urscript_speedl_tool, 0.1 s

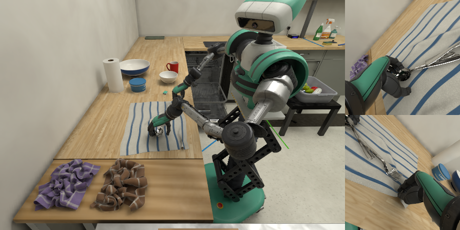R 33 620 1034, 0 100 0, -100 0 -3, 0, tips 15 40 124, 21 52 126, 4 48 126, -12 47 122, -28 49 109. L -69 628 742, -1 100 0, 98 1 -18, 59, tips 15 -10 124, 21 -83 125, 4 -84 125, -13 -84 121, -28 -86 109. Base. Camera 1557, -1 57 82, 100 1 0

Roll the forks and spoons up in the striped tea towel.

speedl(in_tool([0.000, 0.000, 0.000, 0.00, 0.00, 0.00]), a=5) # right
rq_move(255) # right
set_thumb([0.000, 0.000, 0.000]) # right
set_index([0.000, 0.000, 0.000]) # right
set_middle([0.000, 0.000, 0.000]) # right
set_ring([0.000, 0.000, 0.000]) # right
set_little([0.000, 0.000, 0.000]) # right
speedl(in_tool([-0.011, 0.054, -0.010, 0.00, 0.00, -0.24]), a=5) # left
rq_move(100) # left
set_thumb([0.000, 0.000, 0.000]) # left
set_index([0.000, 0.000, 0.000]) # left
set_middle([0.000, 0.000, 0.000]) # left
set_ring([0.000, 0.000, 0.000]) # left
set_little([0.000, 0.000, 0.000]) # left
set_base([0.000, 0.000, 0.00])
